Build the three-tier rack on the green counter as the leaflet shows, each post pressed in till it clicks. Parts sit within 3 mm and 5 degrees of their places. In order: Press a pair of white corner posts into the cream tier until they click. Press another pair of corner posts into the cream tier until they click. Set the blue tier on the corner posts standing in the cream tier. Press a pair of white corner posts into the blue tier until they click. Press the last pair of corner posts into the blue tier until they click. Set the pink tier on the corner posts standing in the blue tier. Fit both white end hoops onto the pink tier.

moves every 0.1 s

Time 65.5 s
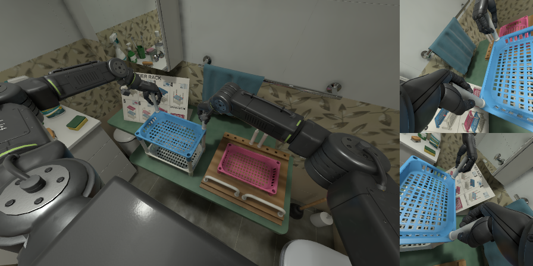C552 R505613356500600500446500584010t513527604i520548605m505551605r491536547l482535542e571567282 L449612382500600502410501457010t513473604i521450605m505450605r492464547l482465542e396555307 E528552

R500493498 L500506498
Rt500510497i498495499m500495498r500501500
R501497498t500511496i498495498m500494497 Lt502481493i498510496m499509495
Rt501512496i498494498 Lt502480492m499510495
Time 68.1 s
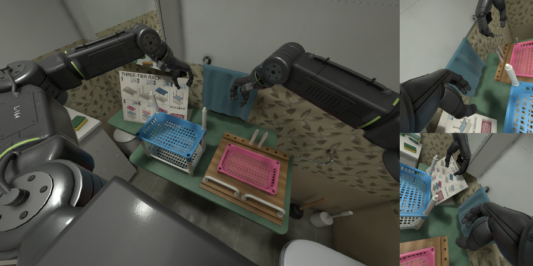C552 R537586353499600500460499592029t512519605i520560605m505560606r492534555l482533549e592550273 L487586376500600500415500448029t512482604i520440605m506440606r492466555l482467550e407550318 E528552

R556497494499507500500 L568496489500494499500e540493528
R557498494499507500500 L568497489500495499500
R557500494500508500500 L568499489501495500500
R556507494500508500500 L567506489501494500500
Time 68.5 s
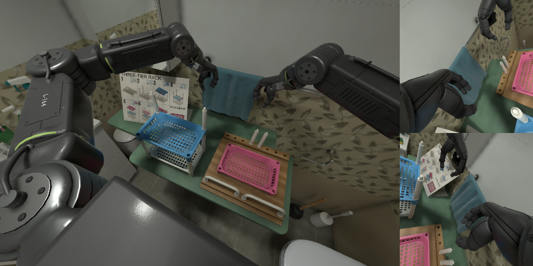C552 R557585352499600500469500595029t512519605i520560605m505560606r492534555l482533550e601551266 L511585373500600500418500442029t512482604i520440605m506440606r492466555l482467550e422547328 E528552

R554515494500508499500 L565515489500494500500
R550526495500508499500 L560526489500494500500e551504517
R546535495500509499500 L556536490500494499500
R542542495500509500500 L551542491501494499500
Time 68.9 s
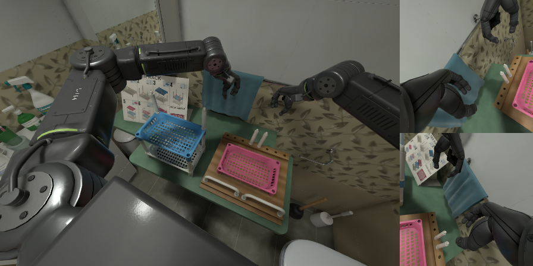C552 R574595350500600500478500598029t512519605i520560605m505560606r492534555l482533550e608555259 L532595370500600500423500436029t512482604i520440605m506440606r492466555l482467550e439548334 E528552

R541546495500509500500 L549546492501494499500
R540548495500508500500 L547548492501494500500
R540548496500508499500 L547549492500494500500
R539548496500509499500 L547549492500495500500
